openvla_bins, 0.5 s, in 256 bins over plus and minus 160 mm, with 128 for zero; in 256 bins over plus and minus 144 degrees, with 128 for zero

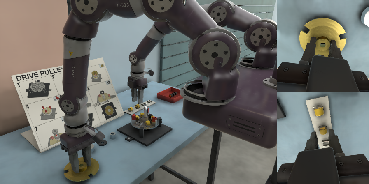R -5 42 1142, 0 93 36, -73 -25 64, 29. L -183 233 712, 1 93 36, 68 -27 68, 34. Base. Camera 1344, 0 -93 -36

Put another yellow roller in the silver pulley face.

128 145 135 128 128 128 78 128 128 128 128 128 128 1 128 128 128
